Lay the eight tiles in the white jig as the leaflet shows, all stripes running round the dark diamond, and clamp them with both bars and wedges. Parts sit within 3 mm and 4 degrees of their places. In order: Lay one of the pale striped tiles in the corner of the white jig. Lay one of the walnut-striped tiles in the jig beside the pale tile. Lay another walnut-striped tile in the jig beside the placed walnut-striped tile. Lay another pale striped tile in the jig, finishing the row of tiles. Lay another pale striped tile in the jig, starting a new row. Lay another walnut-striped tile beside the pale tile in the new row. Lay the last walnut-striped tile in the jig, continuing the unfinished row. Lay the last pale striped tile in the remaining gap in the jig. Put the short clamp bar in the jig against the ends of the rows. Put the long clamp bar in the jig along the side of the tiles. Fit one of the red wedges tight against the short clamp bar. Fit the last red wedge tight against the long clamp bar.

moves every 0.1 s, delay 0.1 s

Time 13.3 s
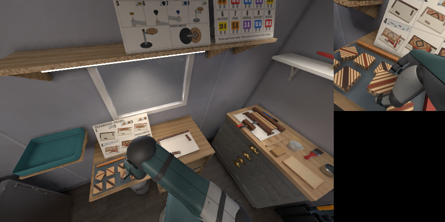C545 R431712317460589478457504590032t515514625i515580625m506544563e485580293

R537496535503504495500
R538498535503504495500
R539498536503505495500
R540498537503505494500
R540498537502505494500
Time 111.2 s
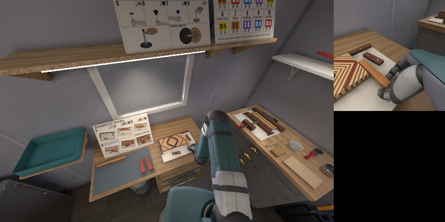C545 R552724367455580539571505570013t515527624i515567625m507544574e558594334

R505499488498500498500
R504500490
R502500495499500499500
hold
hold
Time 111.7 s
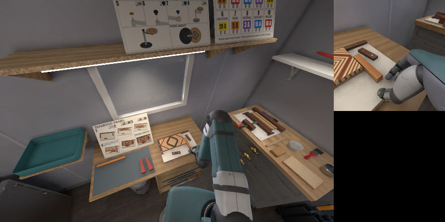C545 R554724362457582537571505570013t515527624i515567625m507544574e560594333

hold
R498499498498497498500
R496499496497495496500
R494499496496493495500
R493499498496493495500
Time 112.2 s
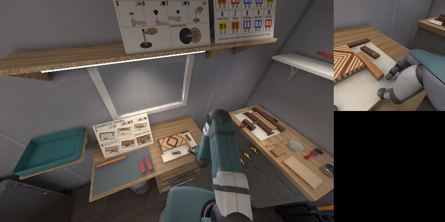C545 R552724361459586530566505575013t515527624i515567625m507544574e558591333

R493499504497495498500
R494500510
R495500513501500501500
R494500515502500502500
R494500515502500502500
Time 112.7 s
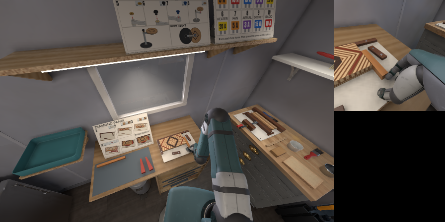C545 R549724365459587527563505578013t515527624i515567625m507544574e556590333

R494500515501500502500
R494500514501500502500
R494500513502500502500
R496500508
R498500504
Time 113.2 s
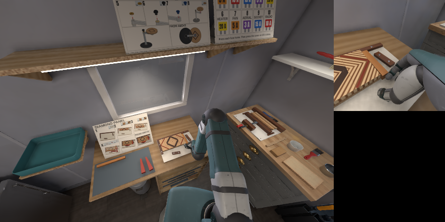C545 R546724373456585530563505578013t515527624i515567625m507544574e553591333

R499500502
hold
hold
hold
R501498497
R501496496
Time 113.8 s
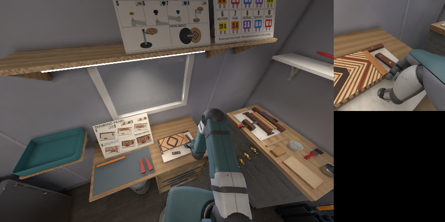C545 R546724373456585530563505578013t515527624i515567625m507544574e553591333

R500489496
R497481496
R485477495500496500500
R472477494501492499500
R460484493501489499500
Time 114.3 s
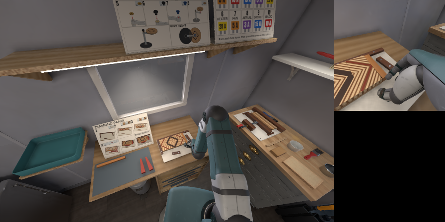C545 R543716371455585529561505579013t515527624i515567625m507544574e551584331

R452493492501487499500
R448498491501486500500
R446500490501486500500t500499500i500501500
R446500490501486500500
R446499490501486500500
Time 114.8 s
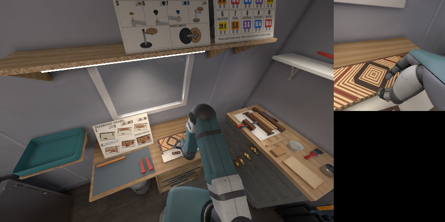C545 R515712365451585519538502592014t515526624i515567625m507544574e531580327

R446500490501486500500
R446500490501486500500
R447500490501487500500
R447499489501487500500
R446499489502487500500
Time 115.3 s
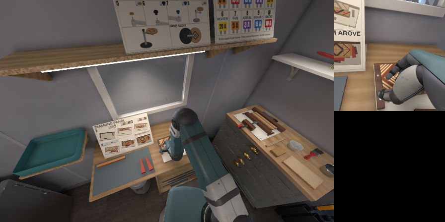C545 R489712361449585509516500599014t515526624i515568625m507544574e517581322

R446499490502487500500
R447500490501488500500
R447500489501489500500
R447500489501489500500
R447500489501489500500t500499500i500501500
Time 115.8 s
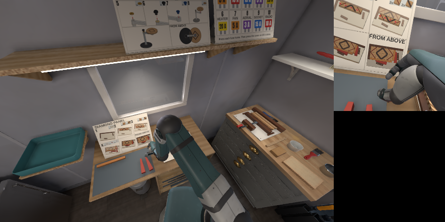C545 R457712354449586498491497600014t515526624i515568625m507544574e500584312

R447499489502490500500
R448499489502490500500
R448499489501491500500
R447499489501491501500
R447500489502491501500
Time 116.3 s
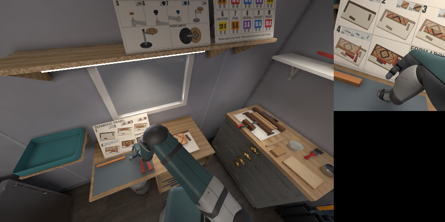C545 R431712349450586491474495596016t515525624i516569625m507544574e491587306

R449501489502492500500
R453506490501493500500
R459510492501494501500
R473513495501496501500
R486513497
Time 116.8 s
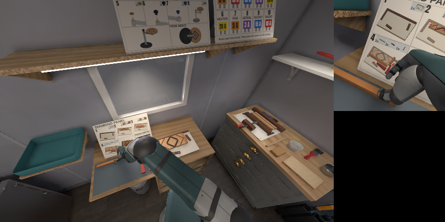C545 R405714343452586486460492591016t515525624i516569625m507544574e482598300

R495507499
hold
R501500499501500500500
hold
R500500500500500500500
